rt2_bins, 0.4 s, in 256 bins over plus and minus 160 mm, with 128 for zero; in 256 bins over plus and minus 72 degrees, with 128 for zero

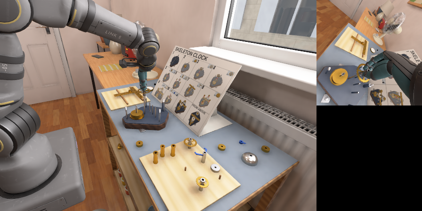R 464 130 159, 0 0 -100, 38 92 0, 4, tips 12 31 105, 20 46 106, 5 49 106. Base. Camera 220 -437 428, 42 76 -50, 88 -48 1

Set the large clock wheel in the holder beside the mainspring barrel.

0 128 128 125 128 128 128 255 128 128 128 128 128 128 128 128 128 128 128 128
